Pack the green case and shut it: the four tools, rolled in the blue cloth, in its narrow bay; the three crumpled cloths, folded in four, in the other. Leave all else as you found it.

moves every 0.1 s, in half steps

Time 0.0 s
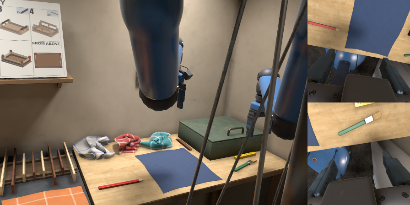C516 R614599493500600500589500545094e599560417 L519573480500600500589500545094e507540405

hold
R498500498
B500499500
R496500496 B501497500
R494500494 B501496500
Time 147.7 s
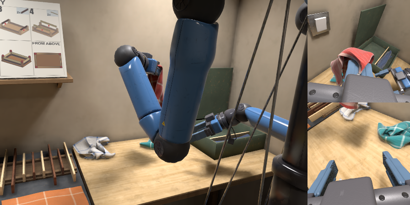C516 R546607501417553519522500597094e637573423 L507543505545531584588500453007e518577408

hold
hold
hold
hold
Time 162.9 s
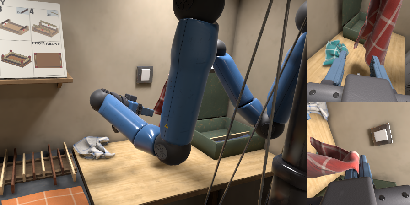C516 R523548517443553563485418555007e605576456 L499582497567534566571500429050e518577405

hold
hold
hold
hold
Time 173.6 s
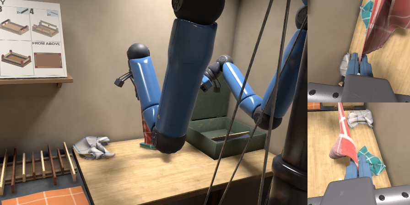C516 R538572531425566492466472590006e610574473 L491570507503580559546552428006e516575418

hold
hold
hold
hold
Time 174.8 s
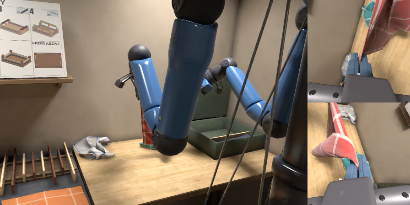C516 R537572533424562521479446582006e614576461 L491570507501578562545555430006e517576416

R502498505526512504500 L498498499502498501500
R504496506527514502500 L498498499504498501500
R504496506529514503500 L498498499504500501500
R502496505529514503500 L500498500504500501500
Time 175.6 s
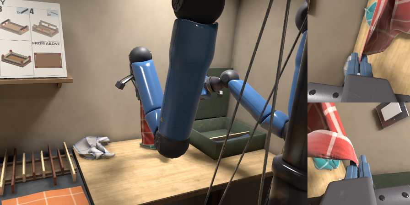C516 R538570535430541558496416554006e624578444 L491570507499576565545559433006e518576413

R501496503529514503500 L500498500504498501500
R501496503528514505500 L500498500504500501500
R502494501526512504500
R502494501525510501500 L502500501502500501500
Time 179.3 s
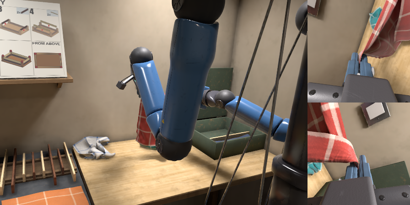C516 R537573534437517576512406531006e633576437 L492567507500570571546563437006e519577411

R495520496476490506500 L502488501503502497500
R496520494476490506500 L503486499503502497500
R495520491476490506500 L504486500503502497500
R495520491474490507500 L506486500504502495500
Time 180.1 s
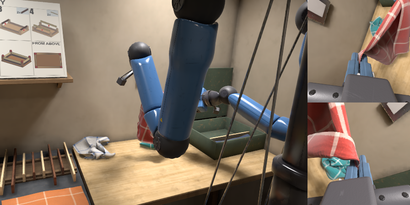C516 R535583531424536553512427567006e629577438 L494561508506567574548563439006e518576413

R489522489473490509500 L510486502504502495500
R490520487473488509500 L510486502504502495500
R490520487472488506500 L509484504504502495500
R489518489472488506500 L509484504
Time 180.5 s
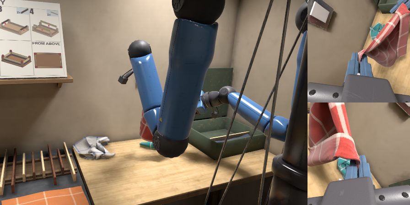C516 R532587528417542538509443582006e626577441 L496558509510564576549563440006e517576414

R490518487474488507500 L509486504503502497500
R490516487474490507500 L509488504504502495500
R488516487474490507500 L512488503504502495500
R490516487474490505500 L512488503504502495500
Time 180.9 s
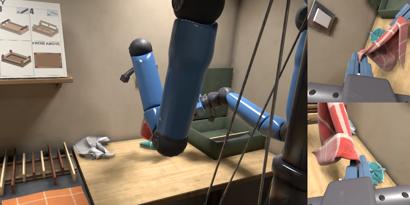C516 R529591525413543522505462592006e623578445 L499555510513562577550563441006e517576415

R490514487474490505500 L512490503
R490512487476490506500 L512490503501502496500
R489512489476490506500 L510492502502502494500
R489512489476490506500 L509492504504500495500
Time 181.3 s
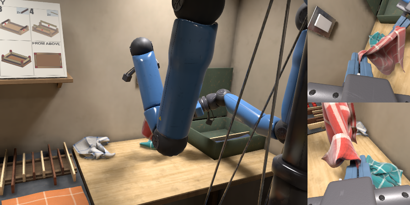C516 R527594523410542507499480598006e620578449 L501553510515560578551563441006e517576415

R489508489478492506500 L509492504503500497500
R491508490481492505500 L508494501503502497500
R493508491481492503500 L508494501503502497500
R493506491483492504500 L507494503
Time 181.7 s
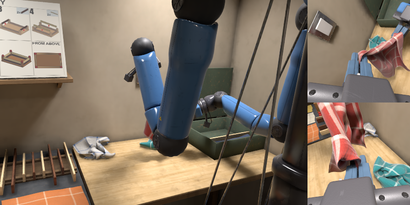C516 R525595521408539495493495600006e618578453 L503552511517558579552563442006e517576415

R495504491486494503540 L507496503501500496500
R497502497490498503540 L504496500
R500502500497500501540
R500500500500500500540
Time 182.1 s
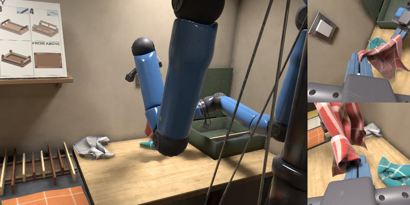C516 R524596520408537492491500600011e617577455 L504552511518558580553563443006e517576415

R501500498500500500540
R500498500500500500532
hold
hold
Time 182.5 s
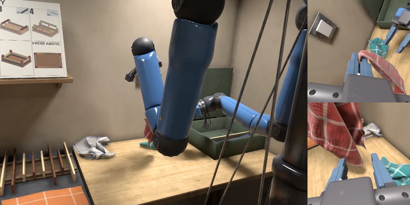C516 R524596520408537492491500600050e617577455 L504552511518558580553563443006e517576415

R504498500500500500520
R527488502
R551480503500500500516
R561484505
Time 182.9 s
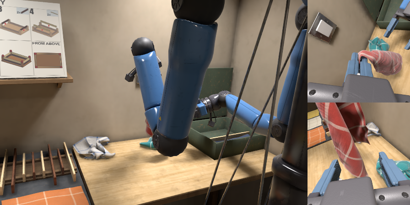C516 R532593521408537492491500600080e619578453 L504552511518558580553562443006e517576415

R561494505
R548504504
R533506503
R517506500
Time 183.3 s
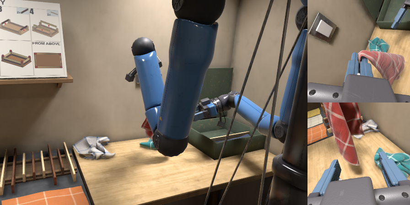C516 R541594521408537492491500600080e620578451 L504552511518558580553562443006e517576415

hold
hold
hold
hold
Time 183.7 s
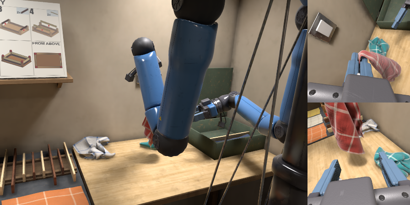C516 R542594521408537492491500600080e621578450 L504552511518558580553562443006e517576415

hold
L500500500
hold
hold
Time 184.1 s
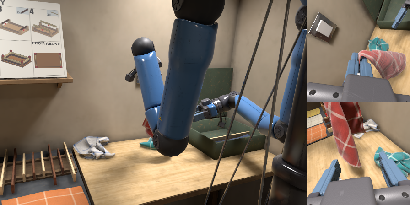C516 R541594521408537492491500600080e621578450 L504552511518558580553562443006e517576415

hold
hold
hold
hold
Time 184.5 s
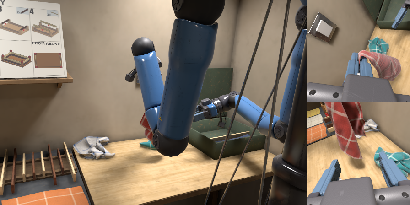C516 R541594521408537492491500600080e621578450 L504552511518558580553562443006e517576415

hold
hold
hold
hold
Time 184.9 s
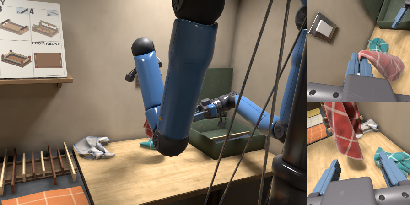C516 R541594521408537492491500600080e621578450 L504552511518558580553562443006e517576415

L500498500500502500500
R494500500500496500500 L500498500503506499500
R486500497500492500496 L502498501503512499500
R480502496500488500500 L503498499503518497500
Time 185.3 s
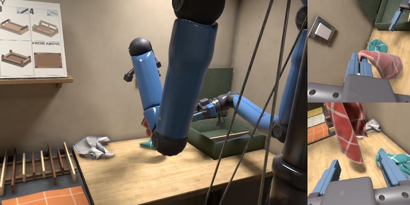C516 R540594521408537488487500599080e620578452 L504552511524557579549563440006e517576416

R476504495502486501494 L503498499504522495500
R474502494500484500500 L502498501506524496500
R474502494500484500496 L503498499506526496500
R474504494500486500500 L503498497504526495500
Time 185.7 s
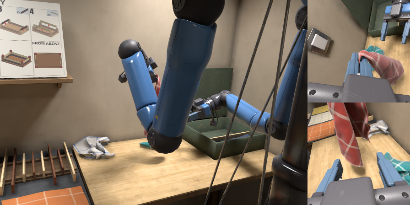C516 R534595520410537477475500597071e617577459 L505551511540552575540564434006e514575417

R476504495500486500500 L503496499504524495500
R480502496500488500500 L503496499506524496500
R484500496500490500500 L503498499506524496500
L503498497503526497500
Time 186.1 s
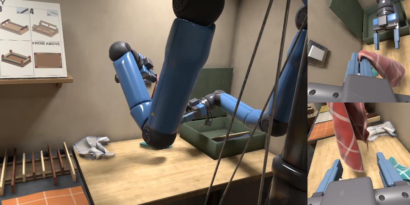C516 R530596519412537469467500594071e614576464 L505551511556548568529565430006e510574421

L503498497503526497500
L503496497506524496500
L503496497506524496500
L501498496504524495500
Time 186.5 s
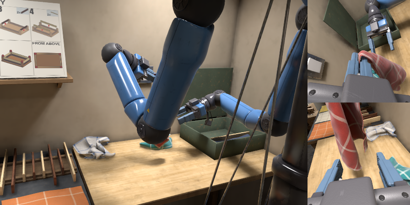C516 R530596519412537469467500594071e614576464 L506550510569544557517567428006e505572425

L501498496504524495500
L501498496504524495500
L501498496503526497500
L501496496505526498500
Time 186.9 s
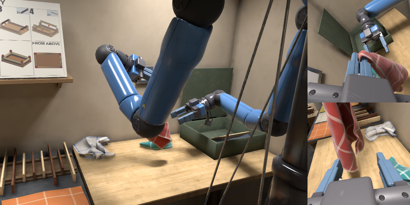C516 R530596519412537470467500594071e614576464 L506550509581539544505570428006e501569429

L501496496506524496500
L501498496503520497500
L501498496503514499500
hold
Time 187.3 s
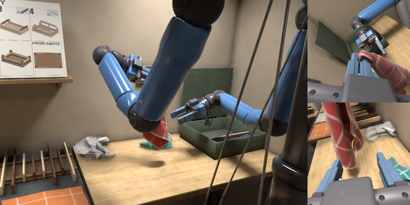C516 R530596519412537470467500594071e614576464 L506549509587537534497571430006e499567433

L500500500501502498500
hold
L500498500500500500500
hold
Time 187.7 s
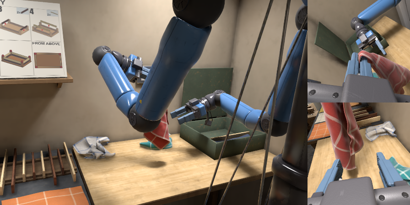C516 R530596519412537470467500594071e614576464 L506549509587536534497572430006e498566433

hold
L503500499
hold
hold
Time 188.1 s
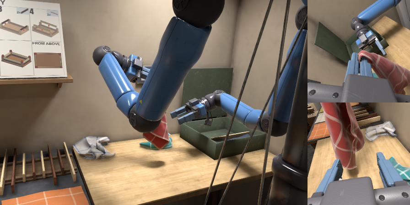C516 R530596519412537470467500594071e614576464 L507549509587536534497572430006e499567433

hold
hold
hold
hold
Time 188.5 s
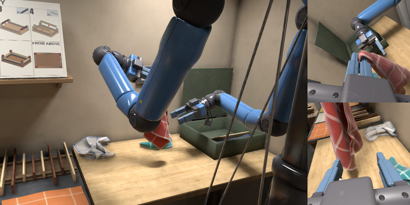C516 R530596519412537470467500594071e614576464 L507549509587536534497572430006e499567433

hold
hold
hold
hold
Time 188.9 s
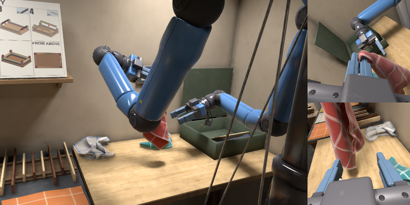C516 R530596519412537470467500594071e614576464 L507549509587536534497572430006e499567433

hold
hold
hold
hold
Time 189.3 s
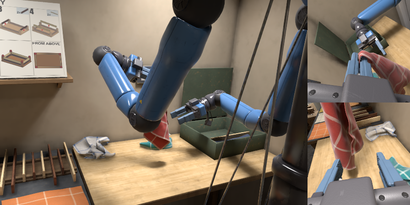C516 R530596519412537470467500594071e614576464 L507549509587536534497572430006e499567433

hold
hold
hold
hold
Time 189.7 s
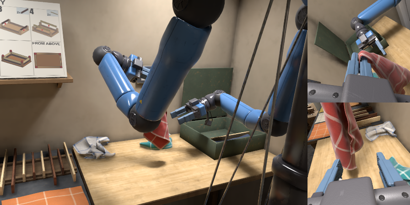C516 R530596519412537470467500594071e614576464 L507549509587536534497572430006e499567433

hold
hold
hold
hold
hold
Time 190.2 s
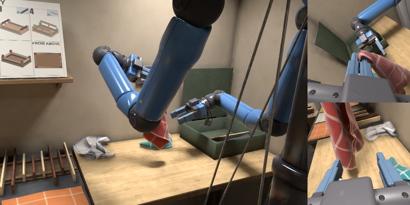C516 R530596519412537470467500594071e614576464 L507549509587536534497572430006e499567433

hold
hold
hold
hold
hold
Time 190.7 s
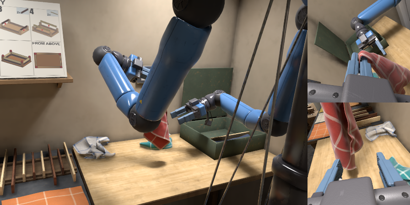C516 R530596519412537470467500594071e614576464 L507549509587536534497572430006e499567433

R498500495500508500497
R497500492500516500492
R496500488500522500500
R498500484500528500488
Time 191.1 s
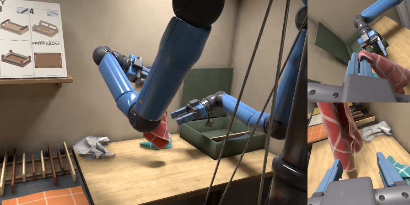C516 R529596517410537479477500597071e617577458 L507550509587536534497572430006e499567433

R498500484500530500500
R497500486500530500496
R497500486500532500500
R498500484500532500496
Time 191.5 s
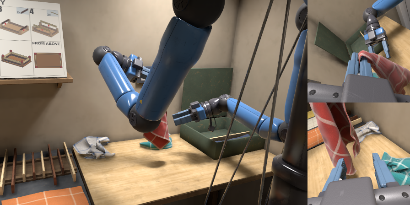C516 R528596514407538501501500600055e623578445 L507549509587536534497572430006e499567433

R498500484500530500500
R500500485500530500495
R500500485500532500500
R499500487502530501500
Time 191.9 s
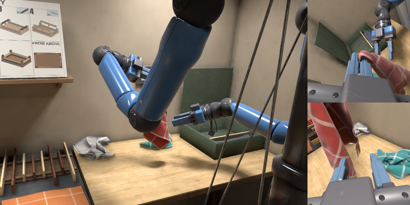C516 R528596511411538523525500597046e632576436 L507549509587536534497572430006e499567433

R500500489502524501500
R501500492499518502500
R500500496499510502500
R501500498500502500497
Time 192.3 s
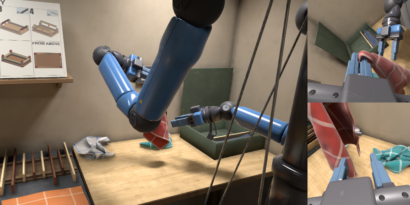C516 R528596509414537536539500592046e637575433 L507549509587536534497572430006e499567433

R500500500500500500497
R500500500500500500497
R500500500500500500497
R500498500500500500497
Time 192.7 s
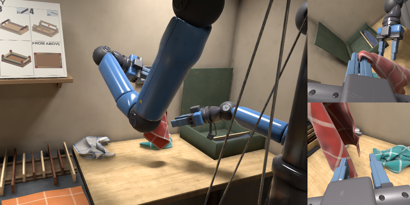C516 R528596509414537536539500592043e637575433 L507549509587536534497572430006e499567433

hold
hold
hold
R492504503500500500497
R484506507
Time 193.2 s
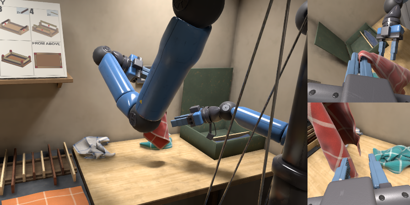C516 R527596509414537536539500592040e636576434 L507549509587536534497572430006e499567433

R480506507500500500496
R479508509
R477510510
R474510511
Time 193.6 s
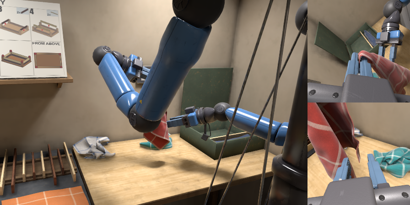C516 R522598511414537536539500592036e633576438 L507549509587536534497572430006e499567433

R472512510
R474512511
R484506507
hold
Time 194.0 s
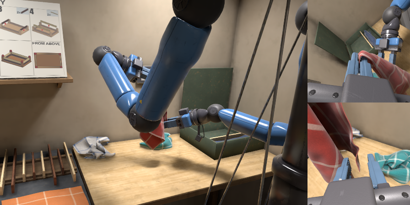C516 R517601513414537536539500592036e629577441 L507549509587536534497572430006e499567433

hold
R501498498500500500484
hold
R500500500
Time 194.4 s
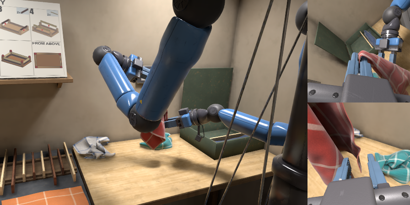C516 R517600513414537536539500592036e629577441 L507549509587536534497572430006e499567433

hold
hold
hold
R500498500500500500480
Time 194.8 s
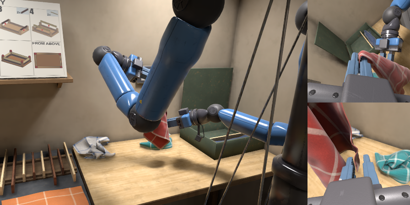C516 R517601513414537536539500592020e629577441 L507549509587536534497572430006e499567433

hold
hold
hold
hold
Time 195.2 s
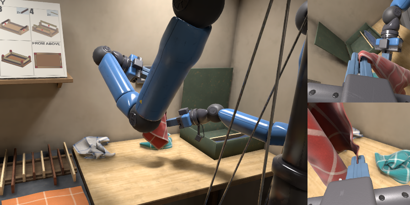C516 R517600513414537536539500592002e629577441 L507549509587536534497572430006e499567433

hold
hold
hold
hold
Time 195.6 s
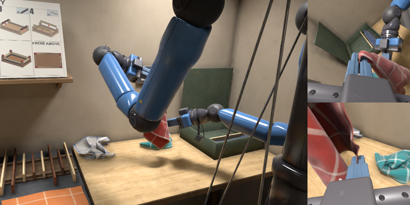C516 R517600513414537536539500592002e629577441 L507549509587536534497572430006e499567433

R507496505504496495500 L496500500497494503500
R515494510508492490500 L490500498495486507500
R519490512510490487500 L486502497493482506500
R521488513510490485500 L486504497493480506500
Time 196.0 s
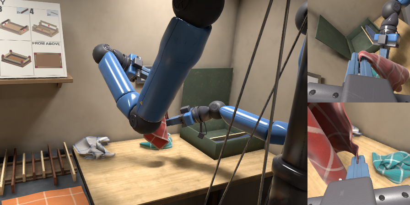C516 R520599515415541533534493594002e628577441 L505550509582540540501569428006e499568432

R522484515510490485500 L484506496493478508500
R523482518511490483500 L480508496490478509500
R525480519514488482500 L478512496490478509500
R527478519514486482500 L480514496490476509500
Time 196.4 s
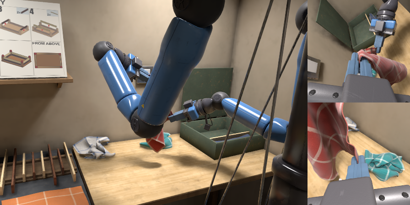C516 R525595519418549531524481595002e626577442 L500552508572548550510564424006e501569428

R529474520512486481500 L480516496490474509500
R528468522513488479500 L481520494490472509500
R524466520514488480500 L481524494490472509500
R522464520514486480500 L483524495489474511500
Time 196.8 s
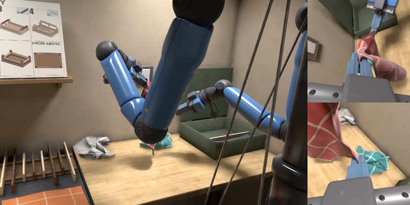C516 R531589524423558528511468594002e622578446 L496556507556557560522559423006e504572424

R521464517514486480500 L484524498489474511500
R519464518514486482500 L486528499490474509500
R516464515512486481500 L489528500490474509500
R514464514512486481500 L493526501490474509500
